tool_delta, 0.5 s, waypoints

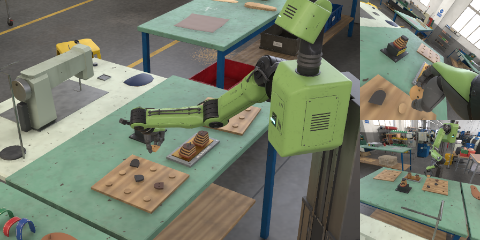R -114 1166 1834, 3 100 5, 50 -5 86, 34, tips 15 19 124, 23 67 125, 7 69 125, -10 42 56. Base. Camera 1283, 0 49 87, 100 1 0

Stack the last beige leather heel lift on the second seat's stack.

R499499499500500500485t503532491i498484495m499486495r500500501 B444505393
